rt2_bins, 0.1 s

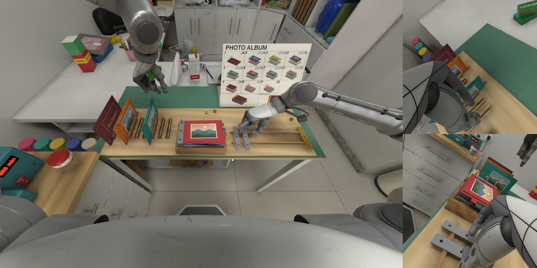R 470 -206 58, -12 14 -98, 2 99 14, 11, tips 17 31 122, 18 70 124, 7 47 80, -11 44 71. L 564 156 211, 6 -36 -93, -24 -91 33, 5, tips 16 -36 134, 17 -66 135, 7 -47 80, -11 -43 71. Base. Head 0 55. Camera 127 -1 542, 57 0 -82, 0 -100 0

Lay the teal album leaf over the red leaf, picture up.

0 128 127 127 128 128 128 228 128 128 128 128 128 128 128 128 128 128 128 128 126 141 125 140 116 141 244 128 128 128 128 128 128 128 128 128 128 128 128 128 128 128 128 128
